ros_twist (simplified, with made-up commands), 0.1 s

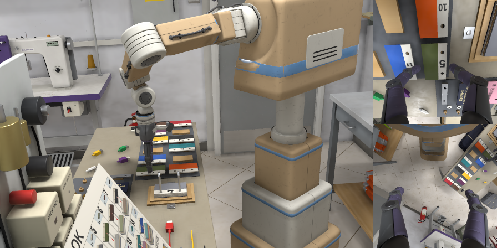R 283 30 528, 0 0 -100, 0 100 0, 126, tips 0 -74 146, 0 74 147. L 166 506 41, 0 0 -100, -82 58 0, 60, tips 0 39 146, 0 -38 146. Base. Camera -804 1058 623, 75 -55 -38, -61 -79 -6

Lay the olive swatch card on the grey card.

right_twist: {linear: {x: 0.000, y: 0.000, z: 0.000}, angular: {x: 0.00, y: 0.00, z: 0.00}}
right_gripper: {position: 0.126}
right_thumb: {thumb_x: 0.000, thumb_y: 0.000, thumb_z: 0.000}
right_index: {index_x: 0.000, index_y: 0.000, index_z: 0.000}
left_twist: {linear: {x: 0.005, y: -0.003, z: -0.048}, angular: {x: 0.00, y: 0.00, z: 0.00}}
left_gripper: {position: 0.060}
left_thumb: {thumb_x: 0.000, thumb_y: 0.000, thumb_z: 0.000}
left_index: {index_x: 0.000, index_y: 0.000, index_z: 0.000}
cmd_vel: {linear: {x: 0.000, y: 0.000}, angular: {z: 0.00}}
